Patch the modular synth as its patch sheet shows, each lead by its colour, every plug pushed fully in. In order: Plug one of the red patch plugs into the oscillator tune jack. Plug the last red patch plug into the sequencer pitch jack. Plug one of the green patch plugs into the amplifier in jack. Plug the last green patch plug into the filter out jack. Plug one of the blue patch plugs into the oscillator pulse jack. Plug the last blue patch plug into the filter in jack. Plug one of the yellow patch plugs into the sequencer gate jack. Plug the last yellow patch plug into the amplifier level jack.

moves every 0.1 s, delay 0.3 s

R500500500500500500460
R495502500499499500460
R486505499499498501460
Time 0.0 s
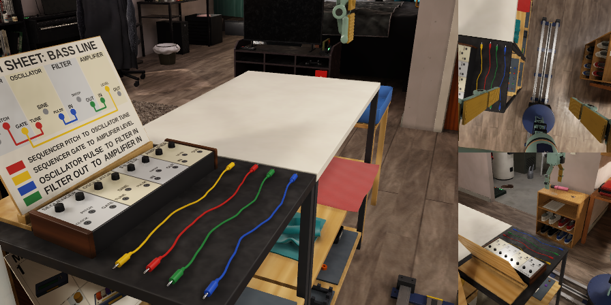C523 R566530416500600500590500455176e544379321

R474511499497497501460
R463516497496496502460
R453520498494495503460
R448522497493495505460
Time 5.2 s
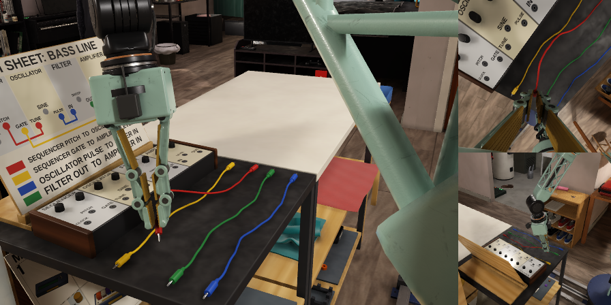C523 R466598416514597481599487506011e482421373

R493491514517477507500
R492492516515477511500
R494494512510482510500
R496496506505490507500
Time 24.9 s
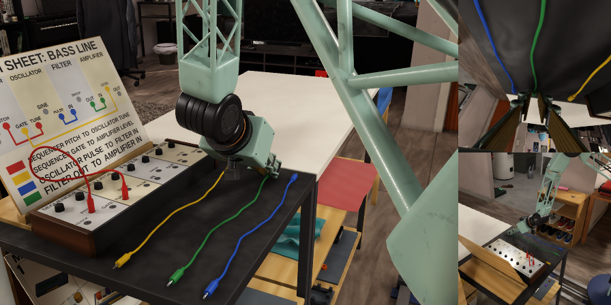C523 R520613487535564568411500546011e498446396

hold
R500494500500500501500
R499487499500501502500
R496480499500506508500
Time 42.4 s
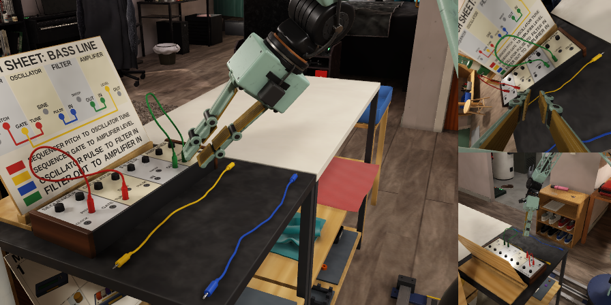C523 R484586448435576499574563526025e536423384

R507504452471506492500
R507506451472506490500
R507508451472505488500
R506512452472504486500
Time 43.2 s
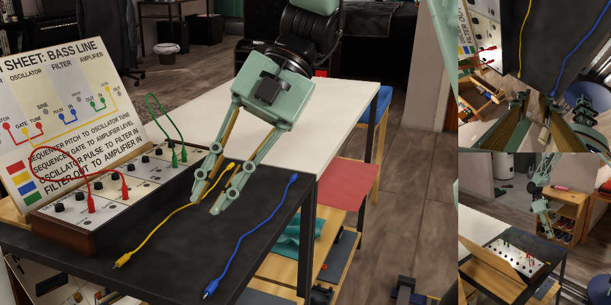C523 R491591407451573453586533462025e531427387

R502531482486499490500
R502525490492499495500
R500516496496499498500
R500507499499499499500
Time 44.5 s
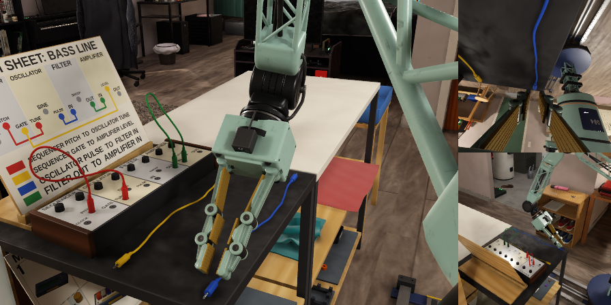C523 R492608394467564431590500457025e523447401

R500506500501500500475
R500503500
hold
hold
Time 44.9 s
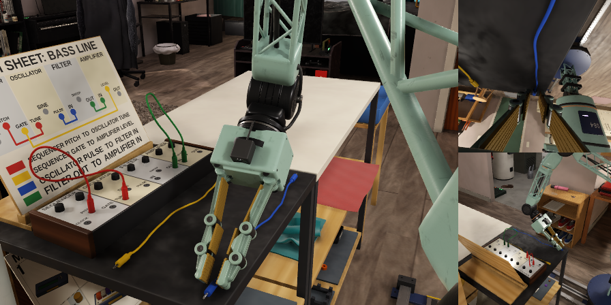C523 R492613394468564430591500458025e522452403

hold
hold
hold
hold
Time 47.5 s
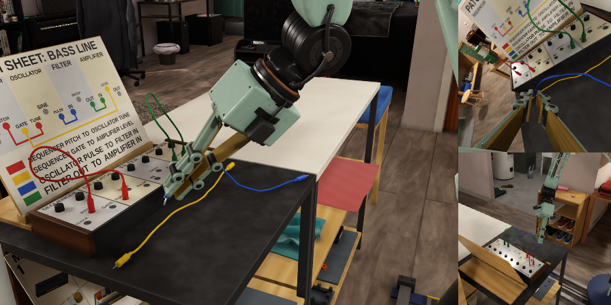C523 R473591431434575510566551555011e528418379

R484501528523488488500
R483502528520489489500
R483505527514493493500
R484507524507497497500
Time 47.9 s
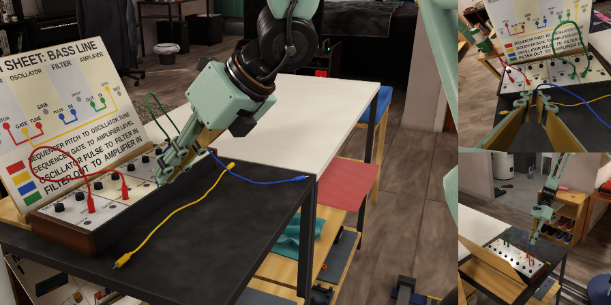C523 R467591443441577525558519579011e519417378

R487506516503499500500
R492504508
hold
hold
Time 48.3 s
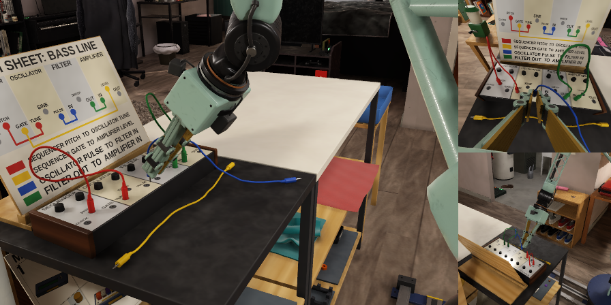C523 R461593453445577531550501586011e514419379

hold
hold
hold
hold
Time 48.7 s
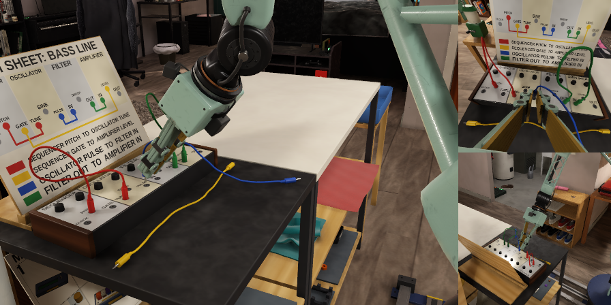C523 R459594455444577532550500586011e513421381

hold
R500501500
R500503500
R500505501
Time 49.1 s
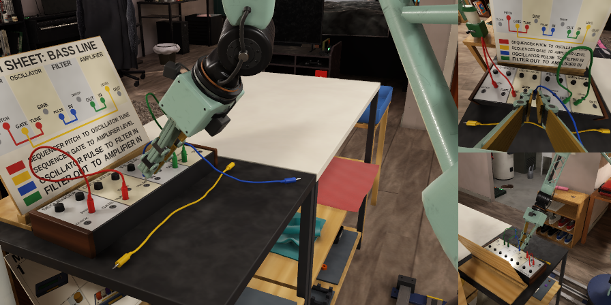C523 R459594455444577532550500586011e513421381

R500505501
R501505500
R501505500
R500506500
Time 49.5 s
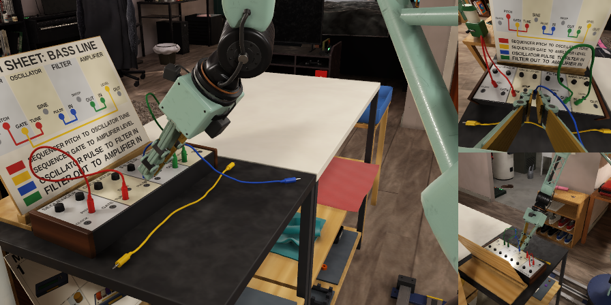C523 R459596455444577532550500586011e512422382

R499506500
R500507500
R500507500
R500508500
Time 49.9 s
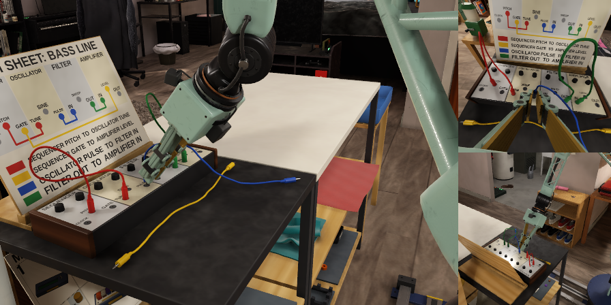C523 R459597455444577532550500586011e512423383

R499510500
R499510500
R500507500
R500507500499500498500
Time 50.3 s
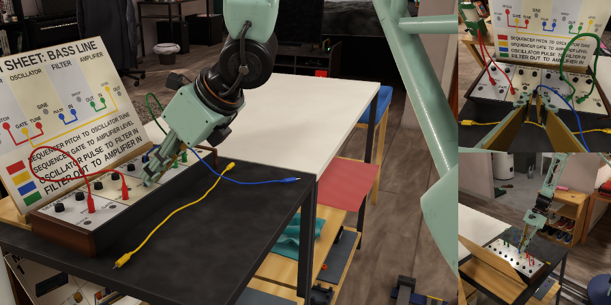C523 R459599455444576533550500586011e513426385

hold
hold
R500504500
R500501500499500498514
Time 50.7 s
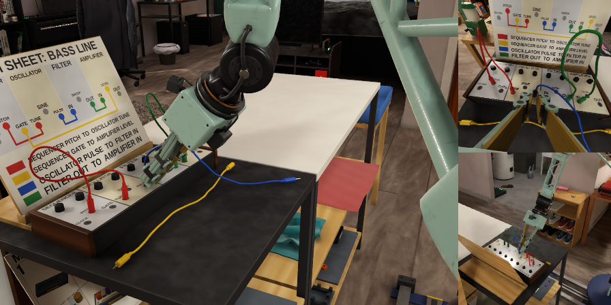C523 R459600455443575533550500587011e513426385

hold
R500501500
hold
hold
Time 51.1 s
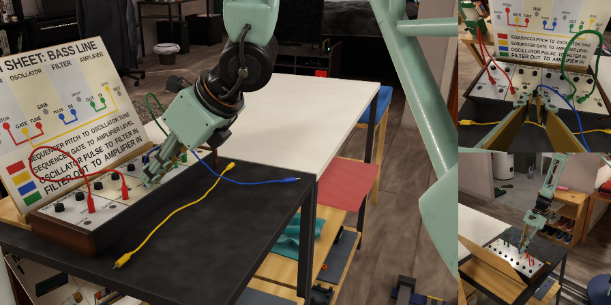C523 R459600455444576533550499587011e512425385

hold
R501498500
R505492497
R510486495
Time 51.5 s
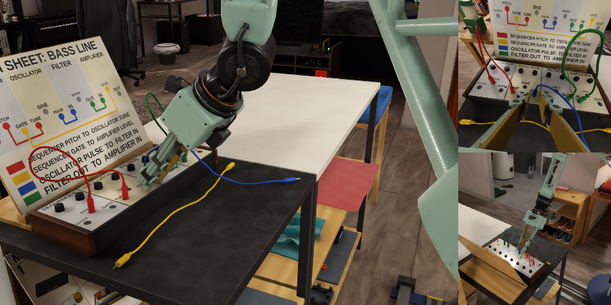C523 R459600455445577533550499586025e512425384

R513484494498497501500
R513485496496492502500
R514487497494489501500
R515490498494487498500
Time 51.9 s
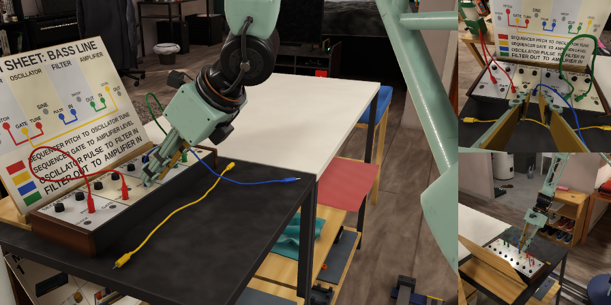C523 R462596453445577533550499587025e515421381

R515492500495487496500
R516493502495487494500
R517494503495487492500
R518495505495488489500
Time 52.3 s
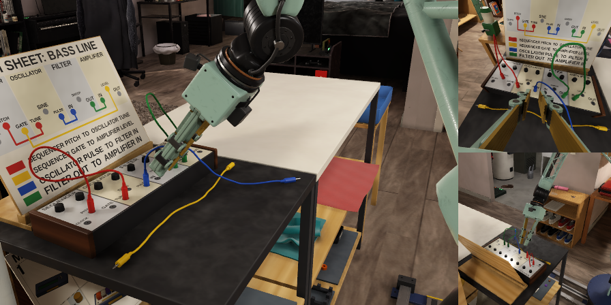C523 R468590452441579518536505593025e522420381

R519496506495488487500
R520496507496488484500
R523498510497489481500
R525498511498489480500
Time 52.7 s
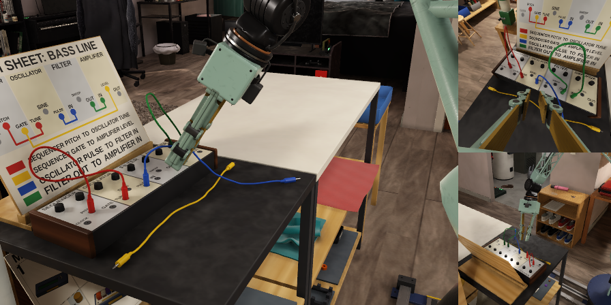C523 R475588454448585505521508597025e523420381

R528499513499490477500
R529499515500491475500
R530499517502492473500
R533501518503493472500
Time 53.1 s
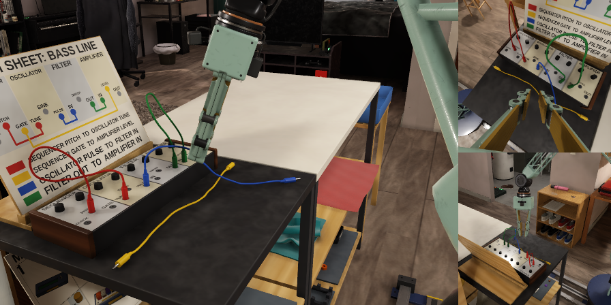C523 R486586458473596492504509599025e516421382

R534503519504493470500
R535505521505493469500
R536507521506493469500
R536510522508492469500
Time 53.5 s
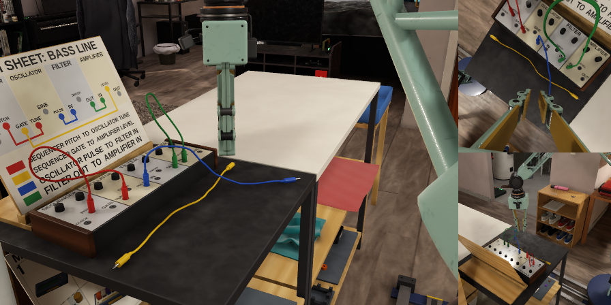C523 R500586465509599493496507600025e507425383

R534515522509491469500
R532521520509489470500
R528526519509488472500
R520530515507490479500
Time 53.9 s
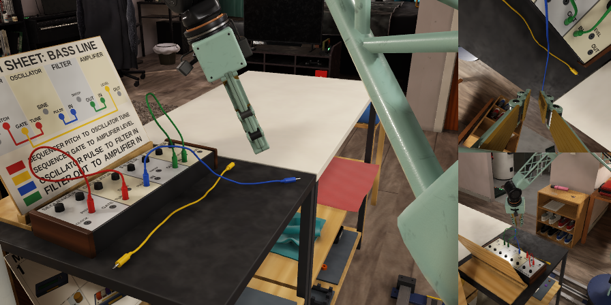C523 R516589474548588504487503599025e496435389

R511532509505493486500
R506524503503496492500
R501516501
hold
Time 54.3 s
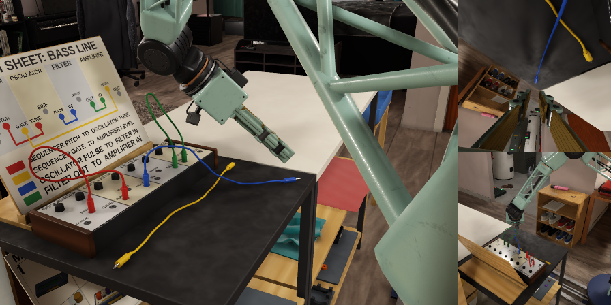C523 R527601481571568519475500597025e488452397

hold
R500500500
hold
R500501500
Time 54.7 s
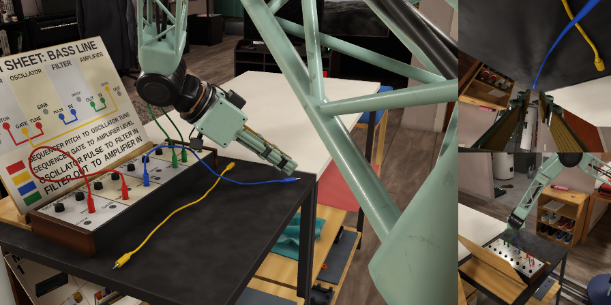C523 R528606482574564522472500596025e486456399

R500504498499501500500
R501508497499502500500
R501509498
R501508499
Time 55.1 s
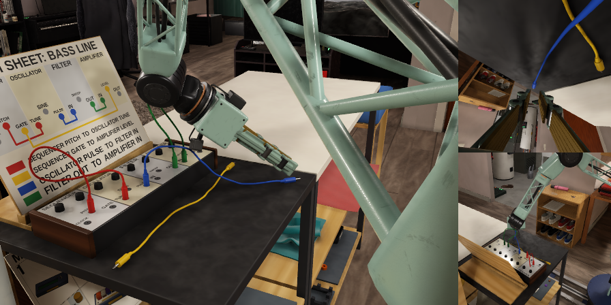C523 R528607482574564522472499596025e486455399

R500509499
R500510500
R500508500
R500505500500500500475
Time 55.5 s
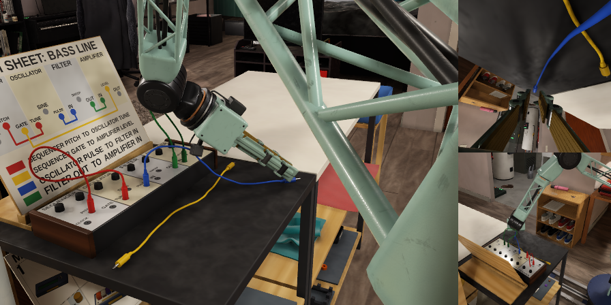C523 R528611481574564520474500597025e486459401

hold
hold
hold
hold
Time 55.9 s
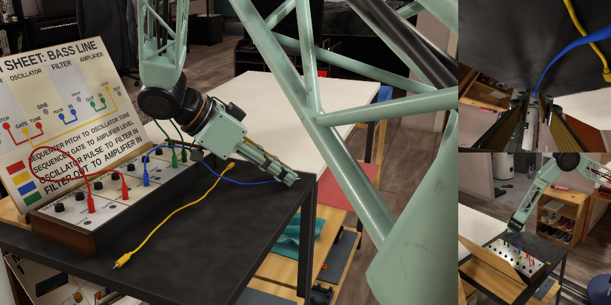C523 R528613481574564520474500597014e485461401

hold
R495496498500499500500
R488491495501499501500
R478484492504498506500
R471481491507498512500
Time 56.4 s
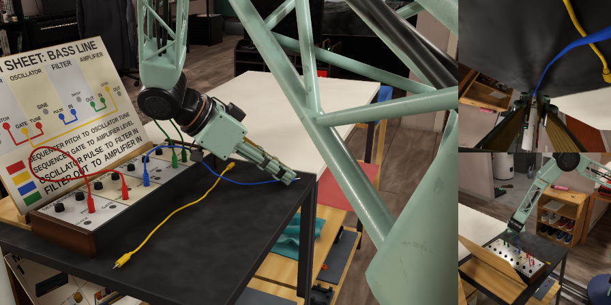C523 R528613481574564520474500597011e485461401

R468479488509499520500
R467482488511501526500
R467484487510502529500
R467486488508503529500
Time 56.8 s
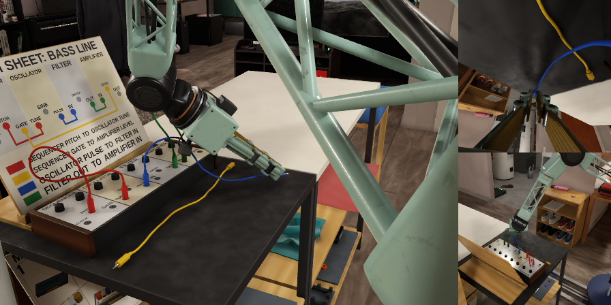C523 R518606477566569529471488595011e484445392

R469487488506505530500
R469489489504506531500
R470491489502507531500
R471492490501507531500
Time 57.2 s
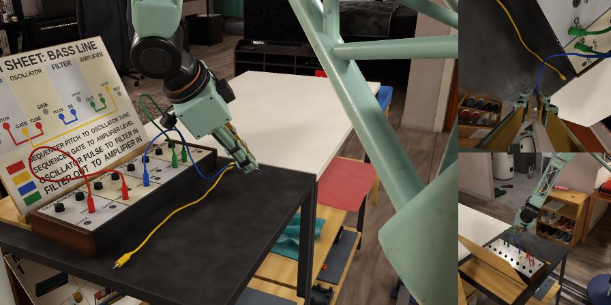C523 R505600473542582539481466592011e489429382

R470493490500507531500
R470494490498508532500
R468496489497508533500
R467497488495508534500
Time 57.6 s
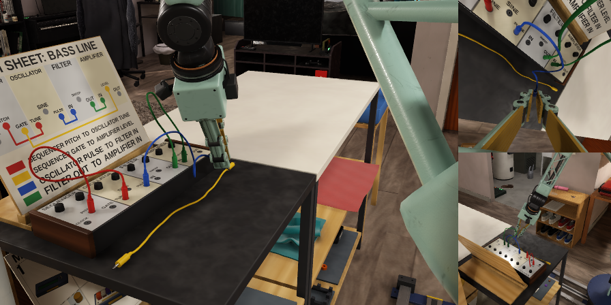C523 R492596468509591541508458590011e499418375

R468498490492508534500
R470499494491507532500
R474501498492504526500
R479503500494502520500
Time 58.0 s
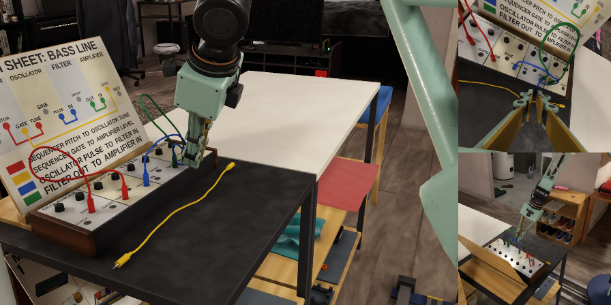C523 R478593464475588540537471588011e509415374

R485504502497501512500
R491504504
R496502503500499501500
hold
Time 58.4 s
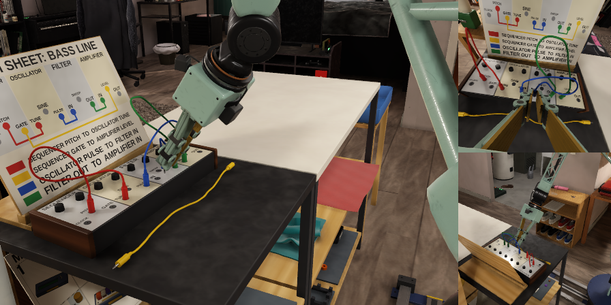C523 R465593462447578533551499586011e516422382

hold
hold
hold
hold
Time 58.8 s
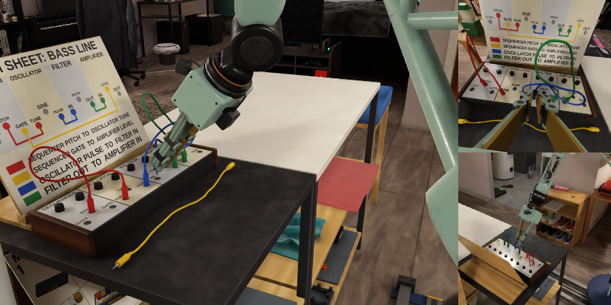C523 R463594463445577532550500587011e516423383

hold
R500501500
R500503500
R500505501
R500506501
R500506500
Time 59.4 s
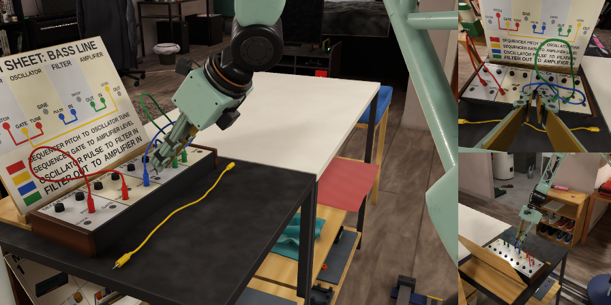C523 R463594463445577532550500586011e516423383

R500505500
R501505500
R501506500
R500507500
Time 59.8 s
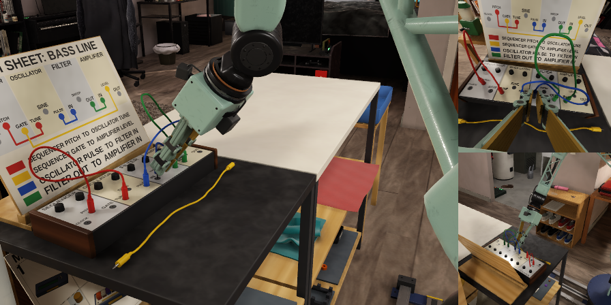C523 R463597463445577532550500587011e516425385

R500507500500500500500
R500508500
R500510500
R500509500
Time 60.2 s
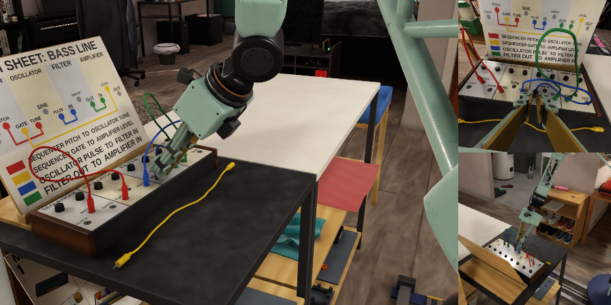C523 R463599463444576532550500587011e516427387

hold
R500507500
hold
hold
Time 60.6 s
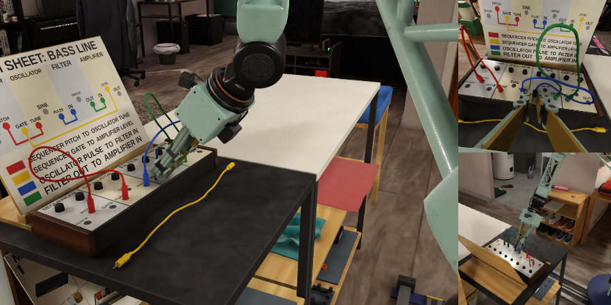C523 R463600463443575533550500587011e517428388

R500504500
R500502500499500498514
R500501500
hold
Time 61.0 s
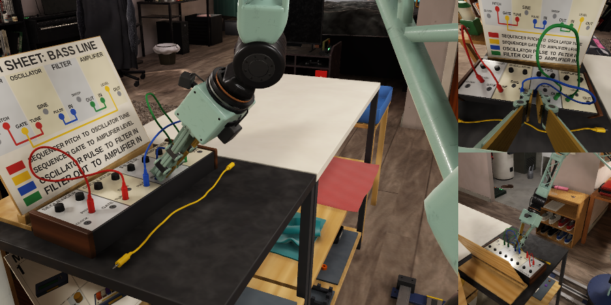C523 R463600463443575533550500587011e517428387

hold
hold
hold
hold
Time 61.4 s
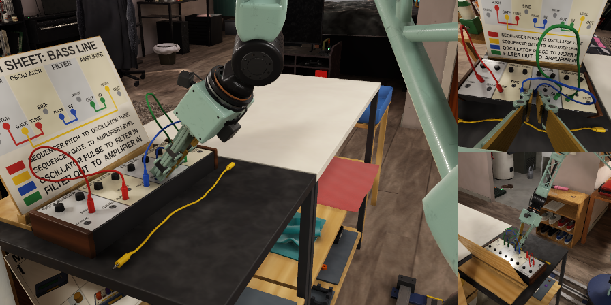C523 R463600463444576532550500587011e516428387

hold
R500499500
R505493497500501500500
R509487494500503499500
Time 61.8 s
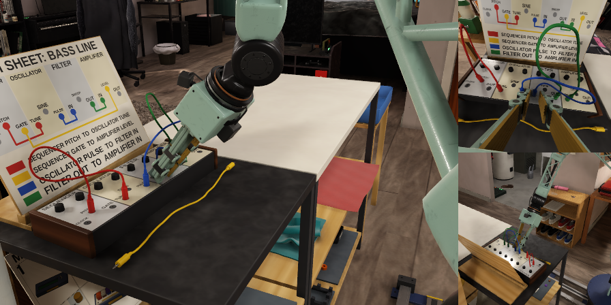C523 R464600463444577532550500587025e516428387

R511483492500509495500
R510483492500515489500
R509485488497520485500
R507487486494522484500
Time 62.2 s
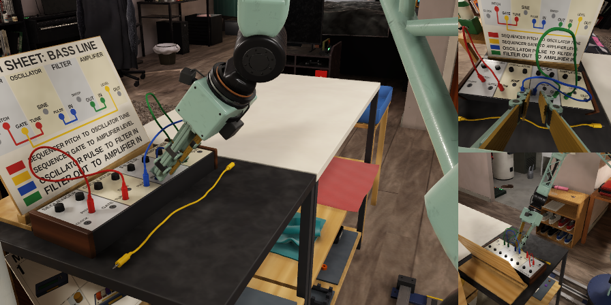C523 R466596461447577535553499585025e516422382

R504492490495516488500
R501496494497508492500
R500499498498504496500
R499498497498504497500
